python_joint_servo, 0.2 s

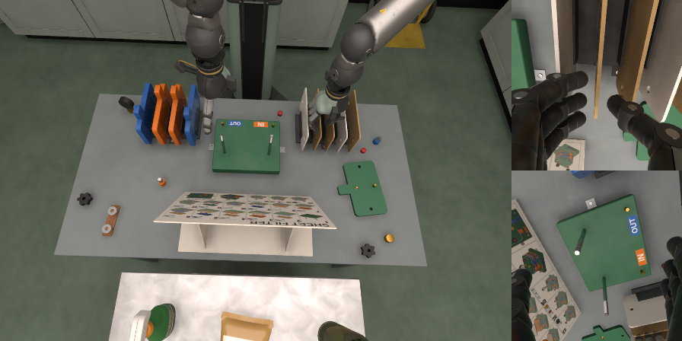R joints 105 18 -111 93 -73 13 -1, 546 -75 256, 1 0 -100, -97 25 -1, 126, tips 0 -75 145, 23 74 147, 0 74 147, -23 74 147. L joints 99 41 -121 103 -64 1 60, 509 242 147, 0 0 -100, 0 100 0, 19, tips 0 19 144, 23 -17 146, 0 -17 146, -23 -17 146. Torso joints 864. Base. Camera 987 32 906, -37 1 -93, -4 100 3
right.servo_j([1.839, 0.319, -1.934, 1.625, -1.276, 0.227, -0.019])
right.gripper.move(0.126)
right.move_thumb(0.000, -0.075, 0.145)
right.move_index(0.023, 0.074, 0.147)
right.move_middle(0.000, 0.074, 0.147)
right.move_ring(-0.023, 0.074, 0.147)
left.servo_j([1.719, 0.715, -2.114, 1.794, -1.110, 0.011, 1.055])
left.gripper.move(0.019)
left.move_thumb(0.000, 0.019, 0.144)
left.move_index(0.023, -0.017, 0.146)
left.move_middle(0.000, -0.017, 0.146)
left.move_ring(-0.023, -0.017, 0.146)
torso.move(0.864)
base.move(0.000, 0.000, 0.000)

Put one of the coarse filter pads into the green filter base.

right.servo_j([1.838, 0.318, -1.935, 1.623, -1.275, 0.228, -0.020])
left.servo_j([1.690, 0.710, -2.119, 1.776, -1.089, -0.007, 1.044])
left.gripper.move(0.020)
left.move_thumb(0.000, 0.020, 0.145)
left.move_index(0.023, -0.018, 0.147)
left.move_middle(0.000, -0.018, 0.147)
left.move_ring(-0.023, -0.018, 0.147)
